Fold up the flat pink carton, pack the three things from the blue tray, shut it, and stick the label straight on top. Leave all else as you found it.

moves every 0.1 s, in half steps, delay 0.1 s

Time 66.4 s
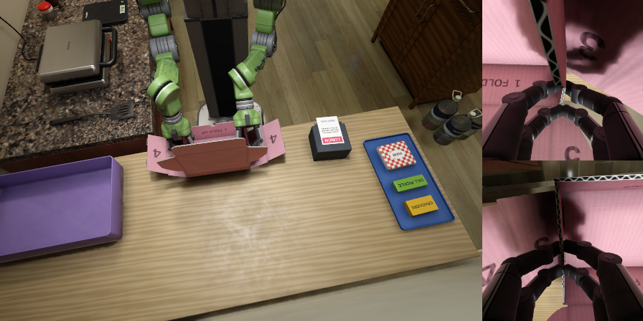C564 R439709362503595469599501512000t517494645i518506645m482506646r482494646e421678454 L499707358509565425599500512000t517505645i518493645m482496645r482505645e514692474

R499520506459498495500
R500520504460500494500
R500518504462500495500
R499518502461500496500
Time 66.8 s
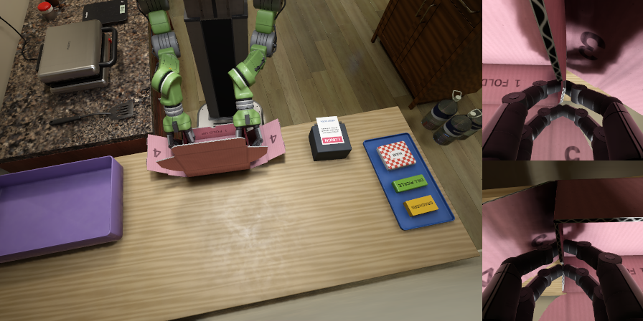C564 R439711362507582444599500513000t517494645i518506645m482506646r482494646e417685470 L499707358509565425599500512000t517505645i518493645m482496644r482505645e514692474

R499516502459500495500
R502516501459500495500
R503514499461500496500
R501516498461498496500t502529480i499459468
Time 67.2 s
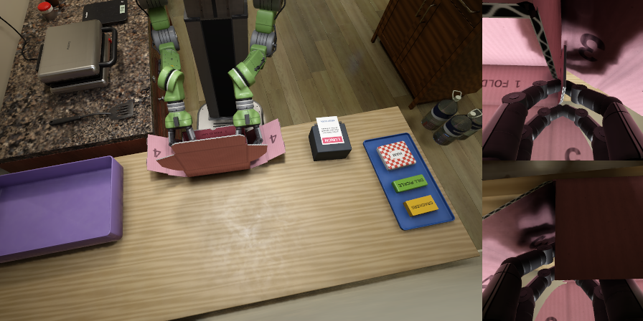C564 R439712362509566426599500512000t517494645i518505645m482506646r482494647e414688481 L499707359509565425599500512000t517505645i518493645m482496644r482505645e514692475

R501518498461498496500
R502522497466498499500
hold
R497534496t500530480i500459467m500459465r500543463
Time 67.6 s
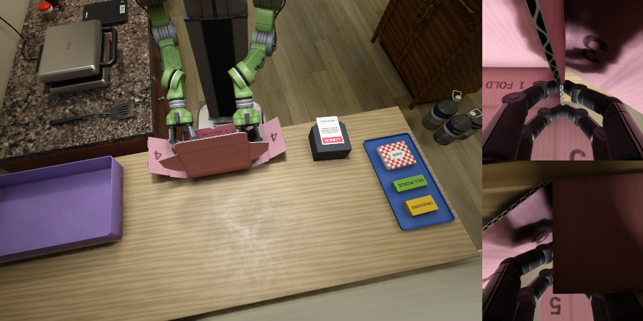C564 R440710362512551415599498512000t519493645i518505644m482503645r482496646e412689488 L499707360509565425599500513000t518505645i518493645m482496644r482505645e514692475

hold
hold
hold
R500526496494500503500t500522488i500468480m500468478r500534477 L503518495504500500500
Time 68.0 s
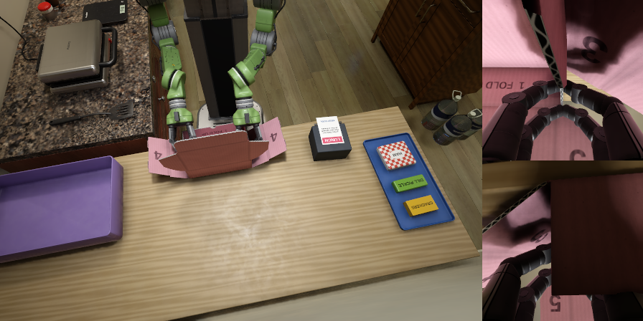C564 R440709362512549414599498513000t518493644i518505644m482504645r482495646e412690489 L499707360509565425599500512000t518505645i518493645m482496644r482505645e514692475

R502518497496500503500t500507497i500490496m500489495r500511495 L502514497
R504510497496500503500t500499500i500500501m500499500r500500499 L502508497502500501500
R504502500497500501500i500501500m500501500r500499500 L503502499
R504500500t500499499i500502499m500501499r500500499 L503502499504498500500
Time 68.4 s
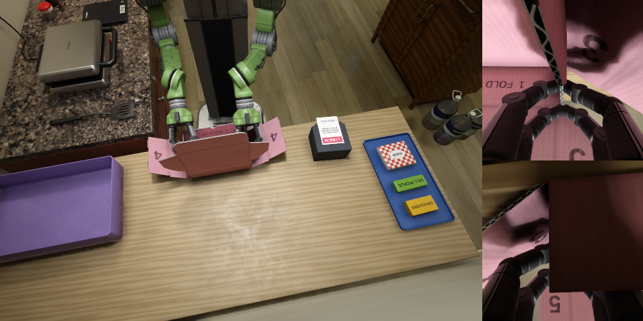C564 R440709362512551415599497513000t518491645i518506645m482505646r482493647e412689489 L499707360509565424599500513000t518505645i518493645m482496644r482505645e514693476

R501502498496500503500t500499499i500502499m500502499r500500499 L501504498509496500500
R499500497509500505500t500494500i500507500m500507500r500494499 L500508500511496501500
R497500496522500506500t501485501i500515501m500514500r500486499 L500508500511496501500
R497498496531498506500t501487502i500514502m500513501r500486500 L502508501513496501500
